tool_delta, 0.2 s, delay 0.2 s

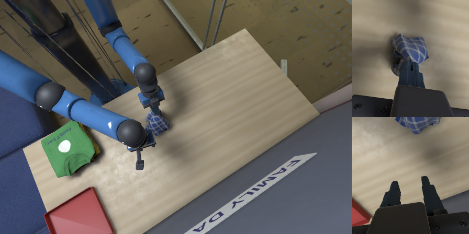R -120 777 116, 6 100 -2, 95 -5 30, 40. L -96 833 280, 7 94 -33, -88 -10 -47, 2. Base. Camera 993, 0 96 29, 100 0 0

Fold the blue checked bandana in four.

R496488504498496512500 L478465524495498500498 B500500500
